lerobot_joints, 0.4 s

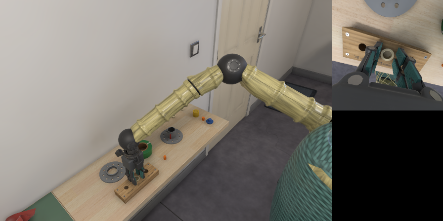R joints 118 -18 54 76 -48 -59 64, 659 367 51, 0 0 -100, 15 -99 0, 37. Torso joints 602. Camera 24 653 919, 64 -48 -60, -62 -78 -4
{"j1.pos": 117.7, "j2.pos": -18.0, "j3.pos": 54.3, "j4.pos": 76.2, "j5.pos": -47.6, "j6.pos": -59.1, "j7.pos": 64.5, "grip.pos": 33, "t1.pos": 602.3}

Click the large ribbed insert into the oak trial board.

{"j1.pos": 118.3, "j2.pos": -17.7, "j3.pos": 54.6, "j4.pos": 76.3, "j5.pos": -47.2, "j6.pos": -59.5, "j7.pos": 64.2, "grip.pos": 33, "t1.pos": 602.3}
